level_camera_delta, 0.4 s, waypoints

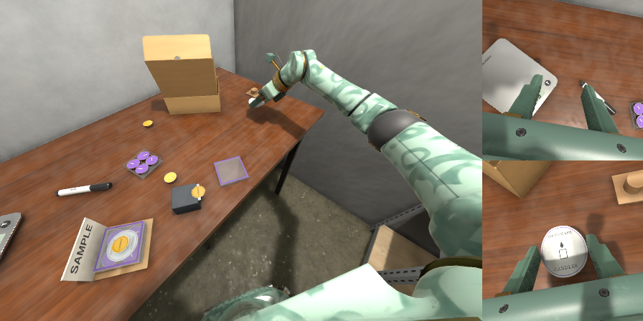R 64 359 580, -52 76 38, 59 0 81, 61. L -535 201 108, -41 80 44, 73 0 68, 52. Base. Camera 425, 0 79 61, 100 0 0

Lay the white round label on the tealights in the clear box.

R500500500500500500499 L499500500 B495509494
